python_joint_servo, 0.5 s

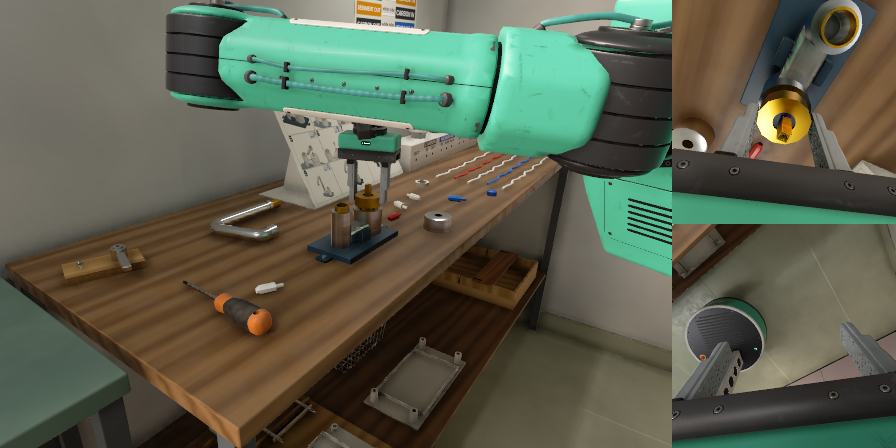R joints 1 114 14 103 117 -98 18, 442 -520 326, 0 0 -100, 0 -100 0, 110. L joints 98 49 -101 114 -88 82 15, 526 212 87, 0 -1 -100, 77 64 0, 50. Torso joints 598. Base. Camera -168 676 351, 81 -46 -36, -49 -87 1
right.servo_j([0.024, 1.986, 0.243, 1.802, 2.041, -1.714, 0.312])
right.gripper.move(0.110)
left.servo_j([1.705, 0.853, -1.767, 1.991, -1.530, 1.435, 0.253])
left.gripper.move(0.050)
torso.move(0.598)
base.move(0.000, 0.000, 0.000)

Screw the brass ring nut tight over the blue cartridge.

left.servo_j([1.697, 0.855, -1.755, 1.993, -1.534, 1.446, -0.936])
left.gripper.move(0.041)
